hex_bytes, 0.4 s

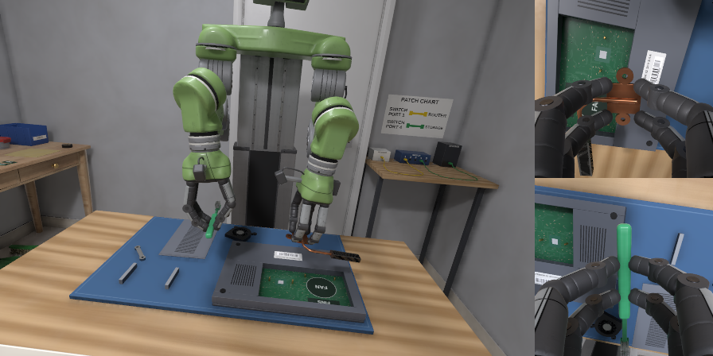R -95 267 507, 11 99 -6, -99 10 -9, 6, tips 18 -10 146, 18 12 146, -18 11 146, -18 -11 145. L 100 298 539, -14 99 2, -8 -4 100, 19, tips 18 16 145, 18 -19 147, -18 -19 147, -18 19 146. Base. Camera 426, 2 31 95, 100 -7 0

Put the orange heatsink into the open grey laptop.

77F928B646F4781993FFF8008008008008008008008008008008008007587F48BB8486C38CBF69800800800800800800800800800800800800800800800
